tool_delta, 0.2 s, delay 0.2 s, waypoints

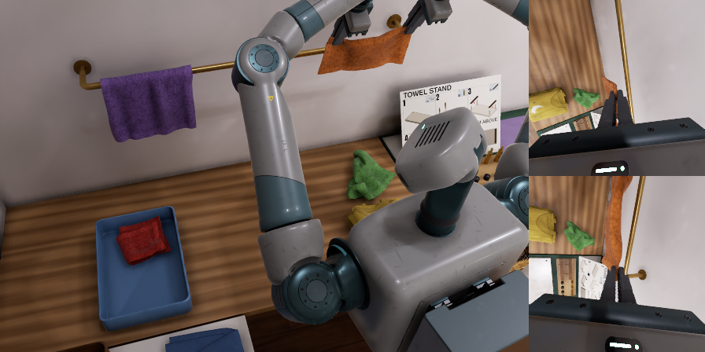R 394 698 1207, -12 87 47, -22 -49 85, 6. L 191 700 1153, -13 87 47, -22 -48 85, 5. Base. Camera 2099, 0 73 68, 100 0 0

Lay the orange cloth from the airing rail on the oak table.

R537446514500500499499 L538446514500500500499 B500500500
